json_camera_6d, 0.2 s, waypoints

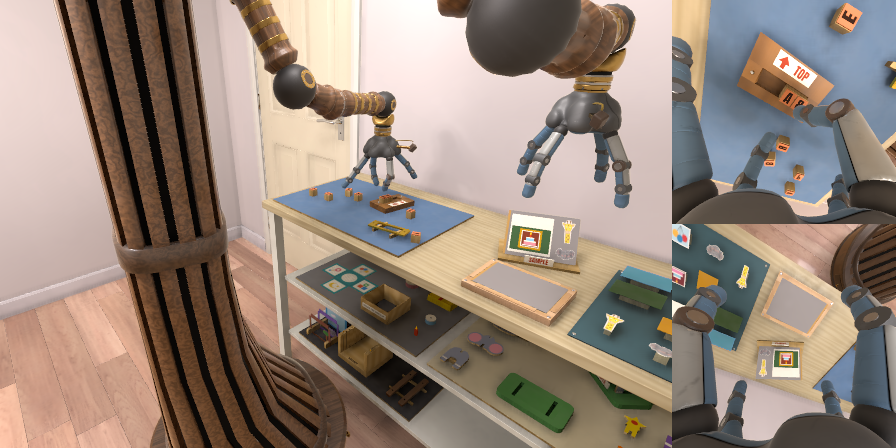R 479 -87 798, 0 91 42, -43 -38 82, 195, tips 0 -110 179, 109 0 179, 0 109 179, -109 0 179. L 163 -147 1408, 1 91 42, 36 39 -85, 43, tips 0 31 178, 140 0 162, 0 -31 179, -143 0 160. Base. Camera 539, -1 -91 -42
{"right": {"position": [0.479, -0.087, 0.798], "rotation": [-0.905, 0.179, -0.386, -0.425, -0.377, 0.823], "gripper": 0.195, "thumb": [0.000, -0.110, 0.179], "index": [0.109, 0.000, 0.179], "middle": [0.000, 0.109, 0.179], "ring": [-0.109, 0.000, 0.179]}, "left": {"position": [0.163, -0.147, 1.408], "rotation": [0.933, -0.161, 0.321, 0.359, 0.393, -0.846], "gripper": 0.043, "thumb": [0.000, 0.031, 0.178], "index": [0.140, 0.000, 0.162], "middle": [0.000, -0.031, 0.179], "ring": [-0.143, 0.000, 0.160]}, "base": [0.000, 0.000, 0.000]}

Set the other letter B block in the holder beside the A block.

{"right": {"position": [0.479, -0.088, 0.799], "rotation": [-0.905, 0.180, -0.386, -0.425, -0.375, 0.824], "gripper": 0.195, "thumb": [0.000, -0.110, 0.179], "index": [0.109, 0.000, 0.179], "middle": [0.000, 0.109, 0.179], "ring": [-0.109, 0.000, 0.179]}, "left": {"position": [0.125, -0.160, 1.435], "rotation": [0.993, -0.053, 0.104, 0.117, 0.411, -0.904], "gripper": 0.043, "thumb": [0.000, 0.031, 0.179], "index": [0.145, 0.000, 0.158], "middle": [0.000, -0.031, 0.178], "ring": [-0.146, 0.000, 0.157]}, "base": [0.000, 0.000, 0.000]}
